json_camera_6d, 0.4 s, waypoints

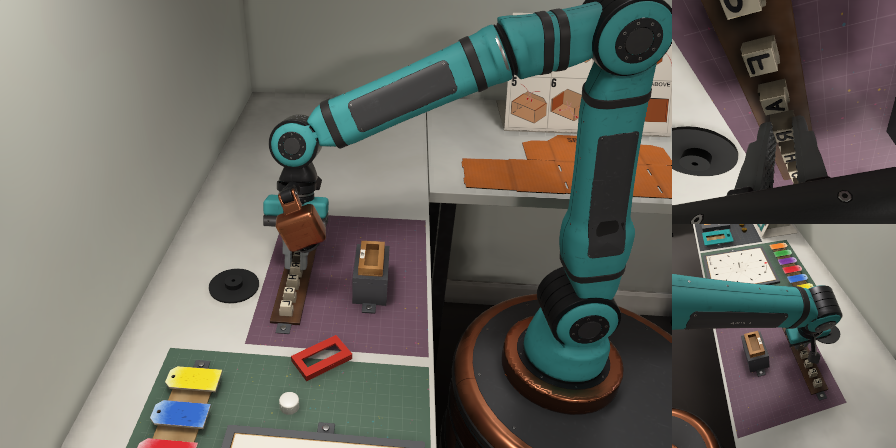R -74 70 1106, -3 95 31, 99 6 -9, 17. Camera 735, -1 -81 -58
{"arm": {"position": [-0.074, 0.070, 1.106], "rotation": [0.102, -0.303, 0.948, 0.994, 0.056, -0.090], "gripper": 0.017}}

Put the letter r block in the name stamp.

{"arm": {"position": [-0.073, 0.055, 1.095], "rotation": [0.102, -0.303, 0.948, 0.994, 0.056, -0.090], "gripper": 0.011}}
